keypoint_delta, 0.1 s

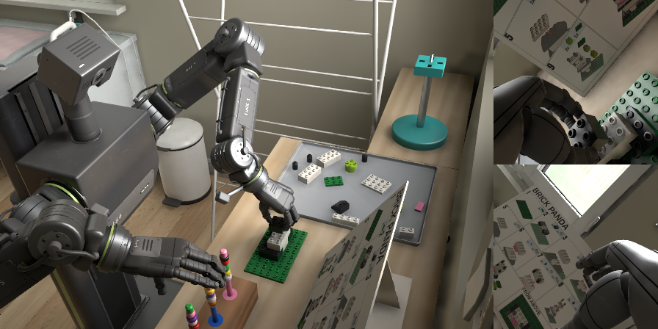R -129 568 460, 34 94 1, 94 -34 3, 81, tips 13 -10 103, 18 89 104, 3 90 105, -11 90 102, -24 88 86. L 12 768 772, 4 98 19, -90 -5 43, 26, tips 13 -18 104, 21 -57 105, 6 -56 105, -8 -36 47, -18 -35 43. Base. Camera 854, -5 61 79, 100 8 0

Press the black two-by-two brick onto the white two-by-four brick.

R500500500 L499513501516501496490499508t502478494i498511497m499510497r500501500l500500500 B500500500
